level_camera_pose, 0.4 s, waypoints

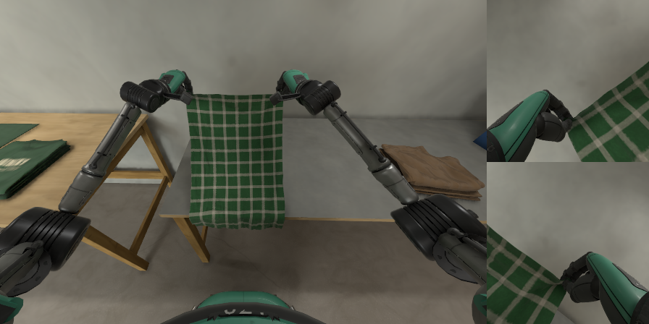R 135 240 581, -11 74 66, -12 -67 73, 0, tips 16 49 121, 24 56 126, 4 54 125, -12 49 122, -28 51 109. L -193 243 585, 12 75 66, -14 67 -73, 0, tips 13 -48 121, 17 -57 125, 4 -55 124, -12 -52 122, -28 -54 109. Base. Head 0 42. Camera 577, 0 71 70, 100 0 0
R534560395489574566488433573000t500500500i500500500m500500500r500500500l500500500 L452561396512575566486567427000t500500500i500500500m500500500r500500500l500500500 B500500500 E500500

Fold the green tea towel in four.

R534560402489574567488432573000t503526484i495478490m500492496 L452561403512574566487567427000t508474484i503520491m501507497 E499500
